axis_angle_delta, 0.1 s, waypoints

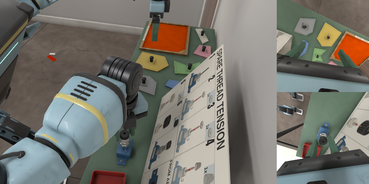R 520 -131 93, 1 1 -100, 88 47 1, 34. L 594 295 180, 0 0 -100, 0 100 0, 110. Camera 567 -493 602, -2 72 -69, 100 6 3

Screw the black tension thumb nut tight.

right position: 0.0 0.0 0.0; rotation: -0.01 -0.01 1.00 15.5
left position: 0.0 0.0 0.0
